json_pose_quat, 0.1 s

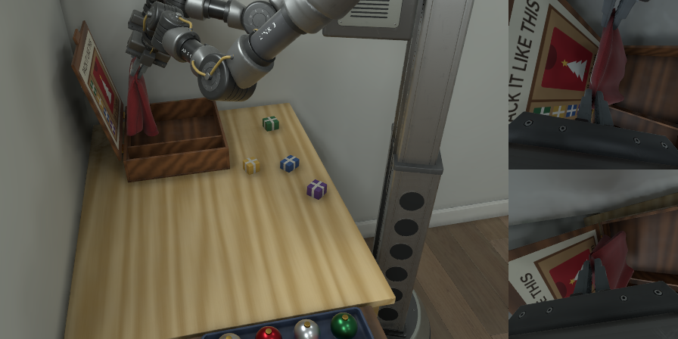R 712 -178 1032, 46 19 -87, -80 -34 -50, 7. L 659 -51 1034, 57 -16 -80, -80 -34 -50, 7. Base. Camera 70 1141 1610, 17 -79 -58, -98 -20 -2
{"right": {"position": [0.712, -0.178, 1.032], "rotation": [0.215, -0.805, 0.535, -0.143], "gripper": 0.007}, "left": {"position": [0.659, -0.051, 1.034], "rotation": [0.110, -0.763, 0.566, -0.293], "gripper": 0.007}, "base": [0.000, 0.000, 0.000]}

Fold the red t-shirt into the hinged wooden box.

{"right": {"position": [0.722, -0.173, 1.018], "rotation": [0.215, -0.804, 0.535, -0.144]}, "left": {"position": [0.670, -0.047, 1.021], "rotation": [0.110, -0.762, 0.566, -0.294]}, "base": [0.000, 0.000, -0.001]}
